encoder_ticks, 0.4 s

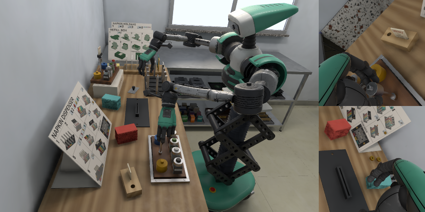R joints 90 52 -73 101 83 -65 8, 558 -135 233, 0 0 -100, 76 65 0, 51, tips 15 13 124, 24 80 125, 6 80 125, -10 40 66, -22 39 59. L joints 108 56 -112 105 63 -99 128, 503 333 128, 0 1 -100, -18 -98 0, 22, tips 15 -27 125, 24 -63 126, 6 -65 125, -10 -40 66, -21 -39 60. Torso joints 238. Base. Camera 612 1064 751, -10 -84 -53, -99 8 7
3076,2637,1220,3193,2989,1306,2138,51,15,13,124,24,80,125,6,80,125,-10,40,66,-22,39,59,3281,2685,775,3245,2769,916,3508,22,15,-27,125,24,-63,126,6,-65,125,-10,-40,66,-21,-39,60,238,0,0,2048

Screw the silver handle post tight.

3076,2636,1220,3192,2989,1306,2138,51,15,13,124,24,80,125,6,80,125,-10,40,66,-22,39,59,3317,2817,739,3369,2640,1111,3198,4,16,-40,122,23,-60,125,6,-59,124,-10,-40,63,-21,-39,56,238,0,0,2048
